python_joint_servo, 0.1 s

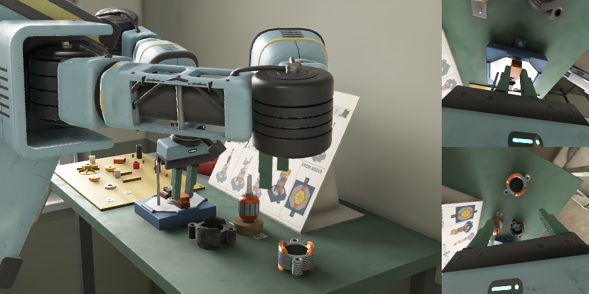R joints 116 69 -82 124 -88 95 -65, 414 -319 160, 0 0 -100, -87 -50 0, 94. L joints 124 -7 -109 92 95 -81 2, 392 -69 56, 2 18 -98, -100 10 0, 21. Torso joints 381. Base. Camera -297 -1055 500, 60 75 -28, 78 -63 0
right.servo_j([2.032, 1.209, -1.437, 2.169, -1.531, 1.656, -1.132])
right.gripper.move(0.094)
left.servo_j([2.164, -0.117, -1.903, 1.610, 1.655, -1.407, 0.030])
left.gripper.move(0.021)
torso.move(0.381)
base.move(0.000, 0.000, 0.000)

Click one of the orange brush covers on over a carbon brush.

right.servo_j([2.033, 1.209, -1.436, 2.168, -1.530, 1.657, -1.133])
left.servo_j([2.161, -0.118, -1.907, 1.608, 1.651, -1.402, 0.029])
left.gripper.move(0.009)
